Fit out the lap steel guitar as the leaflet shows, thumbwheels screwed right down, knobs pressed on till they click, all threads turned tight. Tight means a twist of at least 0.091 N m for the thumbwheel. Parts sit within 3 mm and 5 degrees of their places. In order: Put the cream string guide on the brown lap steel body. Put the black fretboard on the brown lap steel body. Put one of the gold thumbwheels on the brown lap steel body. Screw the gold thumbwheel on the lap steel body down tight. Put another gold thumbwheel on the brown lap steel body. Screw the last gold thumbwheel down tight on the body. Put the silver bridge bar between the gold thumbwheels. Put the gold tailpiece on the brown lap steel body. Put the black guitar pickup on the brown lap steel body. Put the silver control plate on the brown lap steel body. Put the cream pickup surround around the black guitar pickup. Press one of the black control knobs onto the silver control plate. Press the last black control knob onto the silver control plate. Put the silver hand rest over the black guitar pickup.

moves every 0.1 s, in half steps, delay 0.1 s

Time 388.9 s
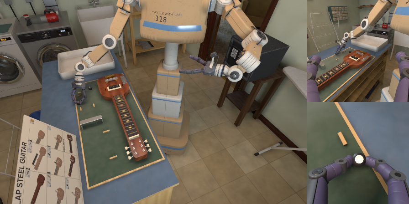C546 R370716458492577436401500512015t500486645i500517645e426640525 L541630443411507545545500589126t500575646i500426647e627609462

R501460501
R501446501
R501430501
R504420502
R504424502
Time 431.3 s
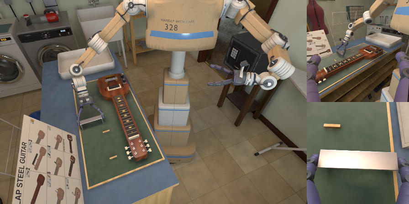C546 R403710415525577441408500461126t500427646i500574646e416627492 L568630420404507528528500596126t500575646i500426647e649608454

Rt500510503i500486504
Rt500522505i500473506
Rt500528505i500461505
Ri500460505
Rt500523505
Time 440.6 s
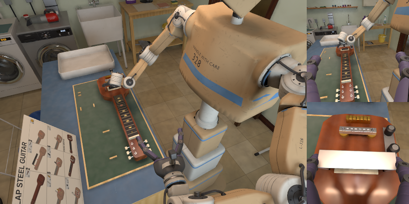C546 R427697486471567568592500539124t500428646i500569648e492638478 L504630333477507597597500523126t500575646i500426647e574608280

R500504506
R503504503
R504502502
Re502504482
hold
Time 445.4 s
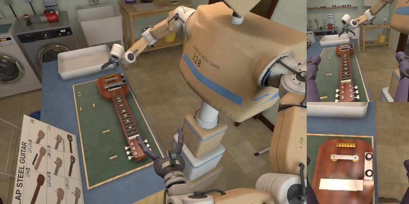C546 R432671506475577559592501539126t500413638i500586639e493621510 L504630334477507597597500523126t500575646i500426647e574608280

Re499504496
hold
hold
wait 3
R503496503
hold
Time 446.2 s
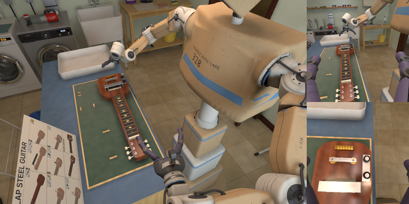C546 R432670506475577559592500539126t500413638i500586639e493621510 L504630334477507597597500523126t500575646i500426647e574608280

R504496502
hold
hold
hold
hold
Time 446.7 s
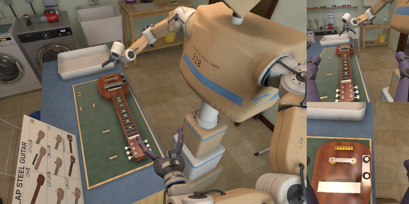C546 R433670507475577559592500539126t500413638i500586639e494621510 L504630334477507597597500523126t500575646i500426647e574608280

hold
hold
hold
hold
hold
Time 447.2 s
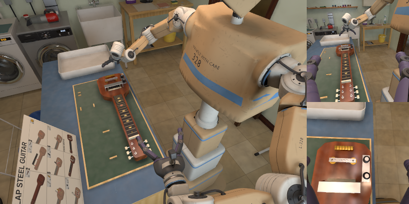C546 R432670507475577559592500539126t500413638i500586639e494621510 L504630334477507597597500523126t500575646i500426647e574608280

done
